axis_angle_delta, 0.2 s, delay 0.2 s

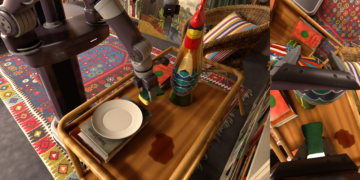R 502 47 793, 6 23 -97, 96 -29 -1, 47. L 364 377 930, 0 -1 -100, -43 90 -1, 94. Camera 805 -414 1284, -48 59 -65, 77 64 1

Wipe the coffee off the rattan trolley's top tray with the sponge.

right position: 8.3 -1.9 -1.1; rotation: -0.01 0.01 -1.00 25.9; gripper: 4.5
left position: 0.0 0.0 0.0
